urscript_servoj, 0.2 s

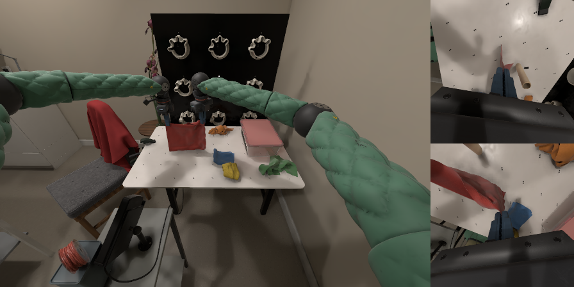R joints 88 10 -83 69 -95 95 14, 916 102 217, 0 0 -100, 69 -72 0, 2. L joints 106 41 -113 83 -77 78 130, 910 297 203, -1 -1 -100, 100 3 -1, 2. Torso joints 642. Base. Head 2 36. Camera 154 7 636, 80 3 -60, 4 -100 0
servoj([1.5303, 0.1820, -1.4505, 1.2048, -1.6589, 1.6556, 0.2518]) # right
rq_move(250) # right
servoj([1.8417, 0.7153, -1.9798, 1.4498, -1.3388, 1.3671, 2.2733]) # left
rq_move(250) # left
set_torso([0.642])
set_base([0.000, 0.000, 0.0000])
set_head([0.0353, 0.6297])

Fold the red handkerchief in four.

servoj([1.5434, 0.1715, -1.4519, 1.1767, -1.6502, 1.6606, 0.0607]) # right
rq_move(255) # right
servoj([1.8447, 0.7055, -1.9745, 1.4270, -1.3321, 1.3779, 2.2603]) # left
rq_move(249) # left
set_base([0.000, 0.000, 0.0002])
set_head([0.0339, 0.6281])
